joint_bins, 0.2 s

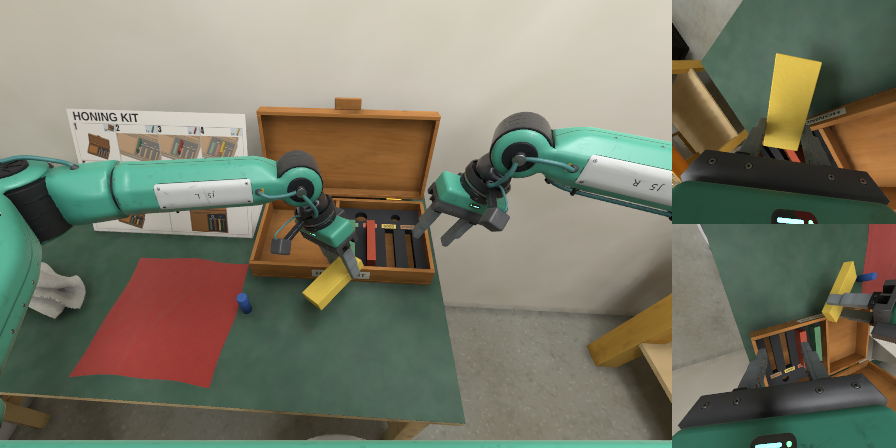R joints 89 56 -91 120 -84 70 -115, 498 -178 991, 2 35 -94, 5 94 35, 49. L joints 80 28 -92 107 -87 68 -148, 480 -15 919, -17 -35 -92, 68 64 -37, 50. Torso joints 646. Base. Head 0 48. Camera 134 -1 1435, 66 0 -75, 0 -100 0

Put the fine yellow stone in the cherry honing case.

127 127 133 128 135 121 127 114 123 135 139 125 140 110 151 92 127 128 128 128 128 128
